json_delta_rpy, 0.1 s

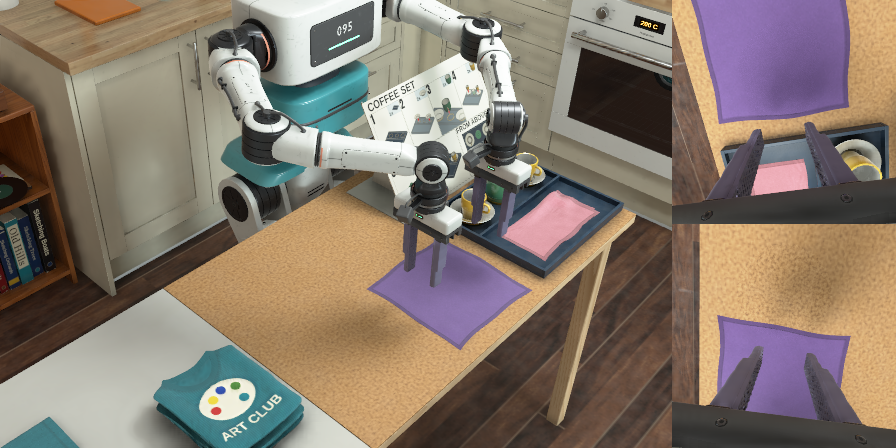R 565 -218 890, 0 1 -100, -100 2 0, 55. L 570 5 891, 0 0 -100, -100 2 0, 55. Base. Camera 1265 -1224 1931, -54 58 -61, 73 68 1

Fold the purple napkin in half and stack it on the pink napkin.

{"right": {"position": {"x": 0.0, "y": -1.4, "z": -0.1}}, "left": {"position": {"x": -0.1, "y": -1.3, "z": -0.2}}}
